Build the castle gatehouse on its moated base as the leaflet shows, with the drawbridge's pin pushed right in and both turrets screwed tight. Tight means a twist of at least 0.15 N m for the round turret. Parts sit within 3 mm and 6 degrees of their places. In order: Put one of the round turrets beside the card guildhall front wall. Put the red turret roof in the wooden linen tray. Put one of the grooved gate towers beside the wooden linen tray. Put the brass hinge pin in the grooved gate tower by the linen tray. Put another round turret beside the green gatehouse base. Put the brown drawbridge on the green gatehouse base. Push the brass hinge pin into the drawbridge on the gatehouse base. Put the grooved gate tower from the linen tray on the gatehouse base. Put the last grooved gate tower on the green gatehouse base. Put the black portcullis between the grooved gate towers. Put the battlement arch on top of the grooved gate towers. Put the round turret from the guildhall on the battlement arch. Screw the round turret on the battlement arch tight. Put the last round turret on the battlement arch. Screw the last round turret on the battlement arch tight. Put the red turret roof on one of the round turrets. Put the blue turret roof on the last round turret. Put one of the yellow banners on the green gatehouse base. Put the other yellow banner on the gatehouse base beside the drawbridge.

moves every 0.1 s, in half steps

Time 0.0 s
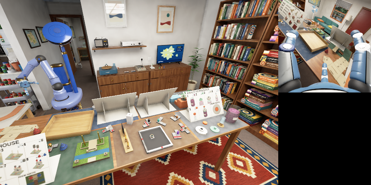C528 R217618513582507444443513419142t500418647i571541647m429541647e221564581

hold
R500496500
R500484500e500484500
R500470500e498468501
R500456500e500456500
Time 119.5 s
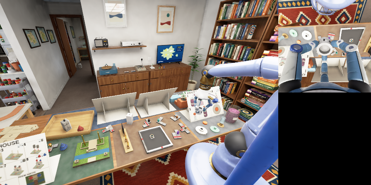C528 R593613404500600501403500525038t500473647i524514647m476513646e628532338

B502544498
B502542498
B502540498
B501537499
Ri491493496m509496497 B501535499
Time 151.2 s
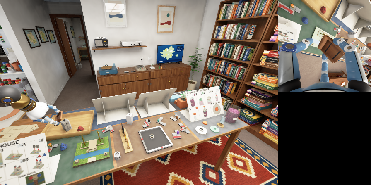C528 R377608379509588547596480519060t500456647i531517653m469518653e312537293

R615500506511542532500e558538574
R615502506509542531500e567546572
R609508505509540531500e577548562
R595522503507540532500
R575540503507540532500
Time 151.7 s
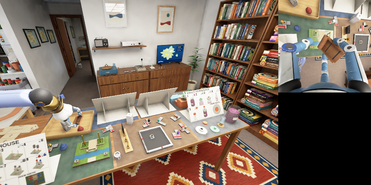C528 R404611381501587550598510482060t500456647i531517653m469518653e330549310

R551564504507540532500
R532582503507540532500
R514600499505542534500
R504610499504540535500e523540528
R499616498501540534500
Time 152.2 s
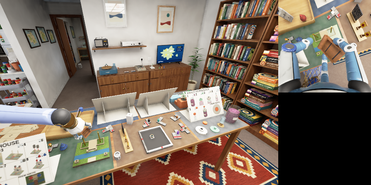C528 R410635381493583555577539450060t500456647i531517653m469518653e341559317

R500616500501538534500
R500616500499538536500
R499616498499538536500
R499616498499538536500e535562523
R499610498498538534500e534566522
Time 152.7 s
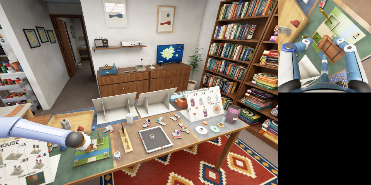C528 R410666381485580558539559429060t500456647i531517653m469518653e351574324

R500592500496530528500
R502566499497522520500
R500534500498512511500
hold
hold
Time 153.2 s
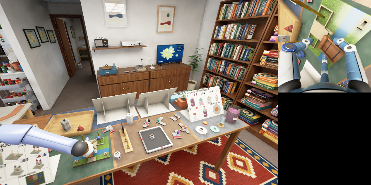C528 R410678381482579558521561424060t500456647i531517653m469518653e356583326

hold
hold
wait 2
R501502502506500501500
R502506503511500502500
R504510502511500502500
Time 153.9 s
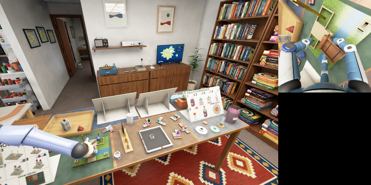C528 R410678382482576562521565427060t500456647i531517653m469518653e357583325

R504510502511500502500
R502508503508500501500
R501506502506500501500
hold
hold
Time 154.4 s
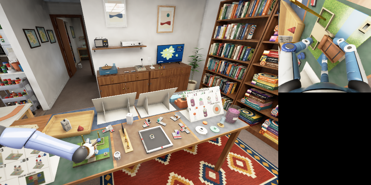C528 R411680382481573566520569430060t500456647i531517653m469518653e360585324

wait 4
R501502502500502500500
hold
R501502502
hold
R500504500
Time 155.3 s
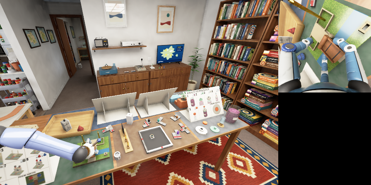C528 R411680383482573566520569430060t500456647i531517653m469518653e360586324

R500508500
R500512500
R500512500
R499514498
R499514498
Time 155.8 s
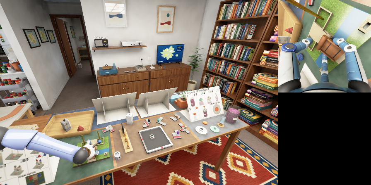C528 R411683383482573566520569430060t500456647i531517653m469517653e361587325

R500516500
R500518500
R500514500498500501500
hold
hold
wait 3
